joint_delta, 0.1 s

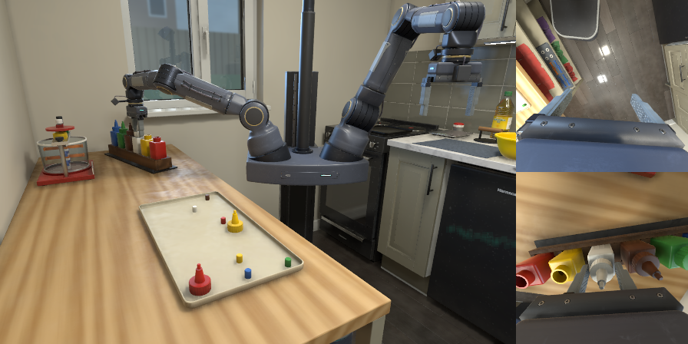R joints 90 48 -67 51 59 88 91, -161 -734 144, 0 0 -100, -72 -69 0, 48. L joints 0 10 -1 87 -20 83 1, 430 308 306, 0 0 -100, 0 100 0, 110. Torso joints 582. Base. Camera 1267 -187 395, -96 0 -29, 0 100 0

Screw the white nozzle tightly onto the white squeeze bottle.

R507489532498472490209500 B500500500
